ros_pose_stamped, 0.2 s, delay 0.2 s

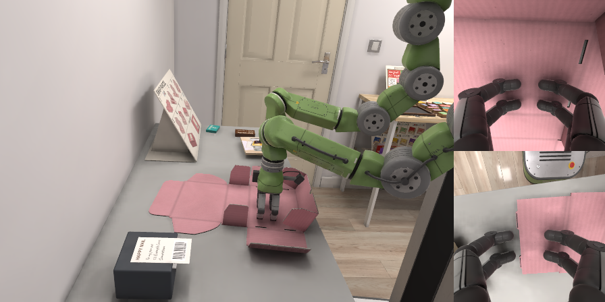R 435 -247 2, -1 8 -100, 3 100 8, 44, tips 18 -30 130, 18 30 130, -18 30 130, -18 -30 130. L 468 39 0, 1 -1 -100, 2 100 -1, 24, tips 18 20 130, 18 -20 130, -18 -20 131, -18 20 131. Base. Camera 563 852 543, 3 -92 -40, -100 -6 6
right_pose: {position: {x: 0.4347, y: -0.2472, z: 0.0021}, orientation: {x: -0.013, y: -0.999, z: -0.038, w: 0.004}}
right_gripper: {position: 0.0437}
right_thumb: {thumb_x: 0.0183, thumb_y: -0.0301, thumb_z: 0.1304}
right_index: {index_x: 0.0184, index_y: 0.0296, index_z: 0.1301}
right_middle: {middle_x: -0.0184, middle_y: 0.0297, middle_z: 0.1302}
right_ring: {ring_x: -0.0184, ring_y: -0.0303, ring_z: 0.1303}
left_pose: {position: {x: 0.4684, y: 0.0388, z: 0.0001}, orientation: {x: 0.012, y: 1.000, z: -0.004, w: 0.006}}
left_gripper: {position: 0.0241}
left_thumb: {thumb_x: 0.0184, thumb_y: 0.0201, thumb_z: 0.1302}
left_index: {index_x: 0.0184, index_y: -0.0201, index_z: 0.1304}
left_middle: {middle_x: -0.0184, middle_y: -0.0202, middle_z: 0.1306}
left_ring: {ring_x: -0.0184, ring_y: 0.0203, ring_z: 0.1305}
base: {forward: 0.0000, left: 0.0000, turn_left: 0.000}

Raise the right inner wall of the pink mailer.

right_pose: {position: {x: 0.4358, y: -0.2341, z: -0.0006}, orientation: {x: -0.012, y: -0.999, z: -0.044, w: 0.003}}
right_thumb: {thumb_x: 0.0182, thumb_y: -0.0293, thumb_z: 0.1307}
right_index: {index_x: 0.0184, index_y: 0.0297, index_z: 0.1301}
right_middle: {middle_x: -0.0184, middle_y: 0.0299, middle_z: 0.1302}
right_ring: {ring_x: -0.0184, ring_y: -0.0310, ring_z: 0.1306}
left_pose: {position: {x: 0.4644, y: 0.0409, z: -0.0150}, orientation: {x: 0.013, y: 1.000, z: -0.001, w: 0.001}}
left_gripper: {position: 0.0395}
left_thumb: {thumb_x: 0.0184, thumb_y: 0.0238, thumb_z: 0.1338}
left_index: {index_x: 0.0184, index_y: -0.0320, index_z: 0.1373}
left_middle: {middle_x: -0.0184, middle_y: -0.0235, middle_z: 0.1327}
left_ring: {ring_x: -0.0184, ring_y: 0.0237, ring_z: 0.1340}
